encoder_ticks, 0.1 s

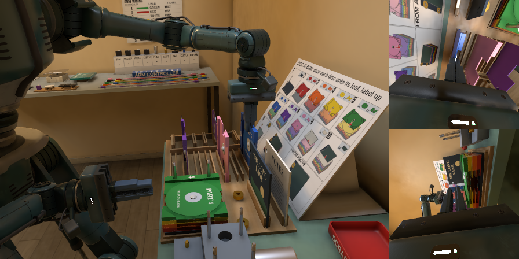R joints 30 27 -105 107 108 77 12, 348 11 84, 93 38 4, 6 -4 -100, 7. L joints 72 44 -76 82 77 -89 -32, 526 266 133, -1 0 -100, -93 -36 1, 0. Torso joints 404. Base. Camera 603 -435 421, -28 88 -39, 96 29 -5
2390,2352,854,3269,3272,2926,2187,7,2864,2549,1181,2985,2929,1031,1680,0,404,0,0,2048

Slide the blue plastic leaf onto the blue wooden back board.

2436,2376,797,3269,3150,2944,2123,20,2894,2562,1195,3013,2946,995,1694,0,404,0,0,2048
